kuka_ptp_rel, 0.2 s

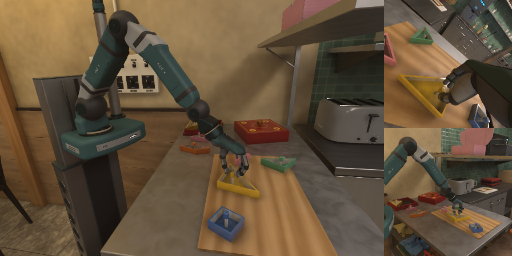R joints -16 32 111 0 0, 603 168 68, 0 0 -100, 96 27 0, 22, tips 15 28 125, 21 65 126, 5 66 125. Torso joints 688. Base. Camera 866 -381 431, -58 74 -32, 79 61 -4

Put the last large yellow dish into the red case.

PTP_REL {A1 -0.16, A2 1.00, A3 0.15, A4 -1.16, A5 0.13}
GRIP(13.4)
SET_thumb({thumb_x 0.1, thumb_y 2.9, thumb_z 0.0})
SET_index({index_x 0.0, index_y -3.2, index_z 0.1})
SET_middle({middle_x 0.0, middle_y -3.2, middle_z 0.1})
